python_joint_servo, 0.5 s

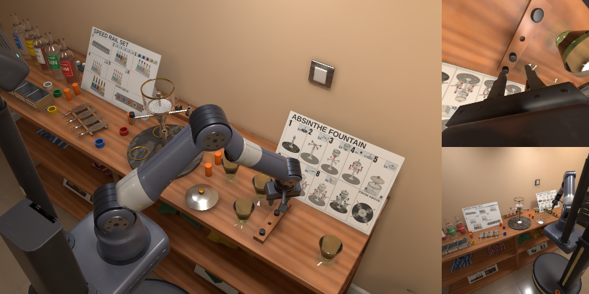R joints 40 55 74 19 51 -96, 503 -294 97, 18 18 -97, -70 71 0, 42. Torso joints 539. Base. Camera -369 -670 1290, 58 41 -71, 58 -82 0
arm.servo_j([0.691, 0.956, 1.299, 0.332, 0.884, -1.682])
arm.gripper.move(0.042)
torso.move(0.539)
base.move(0.000, 0.000, 0.000)

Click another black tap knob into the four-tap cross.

arm.servo_j([0.690, 1.011, 1.294, 0.347, 0.836, -1.703])
